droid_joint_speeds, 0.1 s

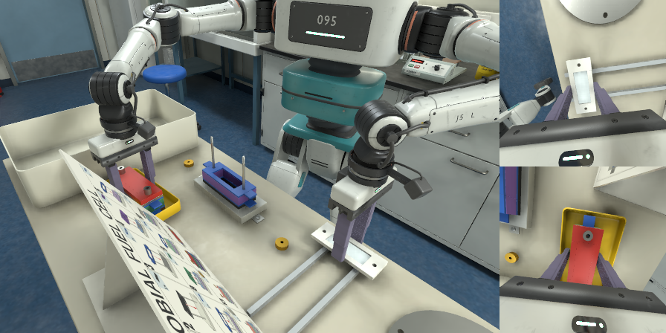R joints 89 28 -104 59 -83 78 -51, 596 -238 26, 0 0 -100, 99 -14 0, 65. L joints 91 46 -103 99 89 -78 -51, 472 230 31, 0 0 -100, 97 -24 0, 53. Torso joints 329. Base. Camera 930 305 499, -69 -46 -56, -56 83 1

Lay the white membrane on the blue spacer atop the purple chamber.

[0.00, 0.00, 0.00, 0.00, 0.00, 0.00, 0.00, 0.70, 0.38, -0.07, -0.04, 0.04, 0.29, -0.18, 0.06, 0.70, -0.001, 0.000, 0.000, 0.00]
